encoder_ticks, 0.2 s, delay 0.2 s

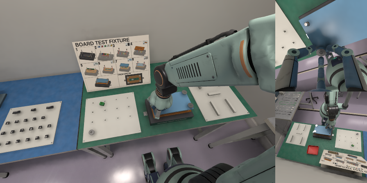R joints -12 -4 136 -3 38 157, 276 60 117, -1 0 -100, -80 -60 1, 36, tips 0 -26 147, 22 13 147, -22 13 146. Torso joints 165. Base. Head -10 56. Camera 50 198 643, 55 -10 -83, -17 -98 0
1916,1998,3591,2012,2485,3837,36,0,-26,147,22,13,147,-22,13,146,165,0,0,2048,1934,2684

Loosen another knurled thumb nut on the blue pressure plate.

1916,2000,3592,2012,2483,3837,29,0,-21,147,17,10,147,-18,11,146,165,0,0,2048,1934,2684
